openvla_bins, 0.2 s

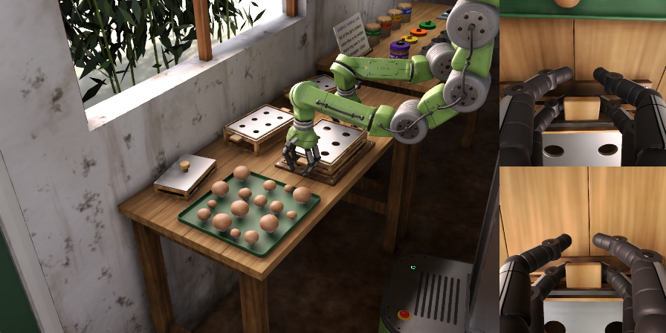R 348 -149 1903, 17 66 73, 80 34 -49, 23, tips 18 -19 147, 18 19 146, -18 19 147, -18 -19 146. L 161 2 1697, 0 82 57, -81 -34 49, 22, tips 18 19 146, 18 -19 147, -18 -19 147, -18 19 146. Base. Camera 960, -5 -84 -54

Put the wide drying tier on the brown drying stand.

128 130 129 130 128 129 46 128 128 128 128 128 128 128 128 128 128 127 129 129 131 131 130 128 128 45 128 128 128 128 128 128 128 128 128 128 128 128 128 128 128
